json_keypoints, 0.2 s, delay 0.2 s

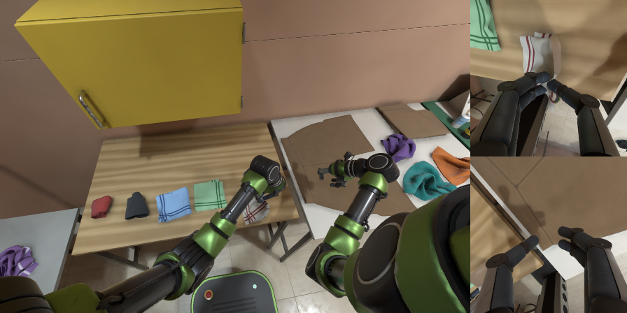R 451 -458 909, 21 -1 -98, -54 -84 -11, 30, tips 0 -24 145, 12 23 147, -12 23 147. L 427 -180 872, 0 21 -98, 0 -98 -21, 0, tips 0 6 143, 12 -7 145, -12 -9 146. Base. Head -9 54. Camera 105 -13 1654, 57 -9 -82, -15 -99 0
{"right": {"points": [425.6, -457.0, 1026.7, 464.3, -436.9, 912.1, 437.6, -478.6, 906.6], "thumb": [0.0, -24.2, 145.4], "index": [11.5, 22.8, 146.5], "middle": [-11.5, 22.6, 146.7]}, "left": {"points": [427.8, -205.2, 989.1, 427.4, -189.8, 869.6, 427.4, -170.3, 873.8], "thumb": [0.0, 6.0, 142.7], "index": [11.5, -7.4, 144.6], "middle": [-11.5, -8.6, 145.5]}, "base": [0.0, 0.0, 0.000], "head": [-0.152, 0.951]}

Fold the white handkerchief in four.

{"right": {"points": [425.3, -458.1, 1026.6, 464.1, -437.9, 912.1, 437.2, -479.8, 906.6], "thumb": [0.0, -24.2, 146.0], "index": [11.5, 23.2, 146.6], "middle": [-11.5, 22.7, 146.8]}, "left": {"points": [427.1, -241.6, 967.5, 427.8, -217.2, 849.6, 427.7, -198.1, 855.2], "thumb": [0.0, -1.0, 139.6], "index": [11.5, -2.3, 142.4], "middle": [-11.5, -2.0, 143.0]}, "base": [-0.1, 0.0, 0.000], "head": [-0.152, 0.949]}
